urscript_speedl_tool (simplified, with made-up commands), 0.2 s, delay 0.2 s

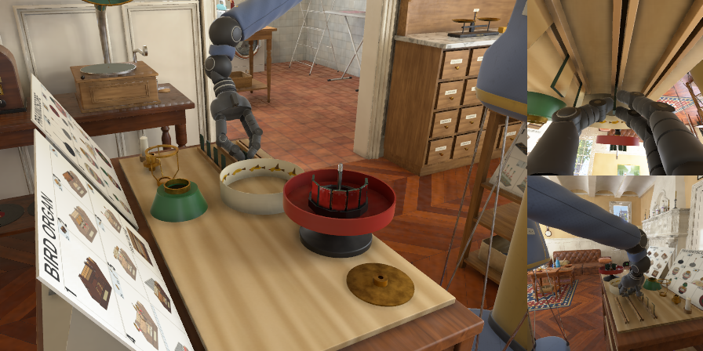R -51 434 1078, 29 73 -62, 90 1 43, 0, tips 0 -13 177, 15 10 179, -15 10 178. Camera 493, 0 42 91, 100 0 0

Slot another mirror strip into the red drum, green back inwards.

speedl(in_tool([-0.025, -0.001, -0.025, 0.00, 0.00, 0.00]), a=5)
rq_move(255)
set_thumb([0.000, 0.000, 0.000])
set_index([0.000, 0.000, 0.000])
set_middle([0.000, 0.000, 0.000])
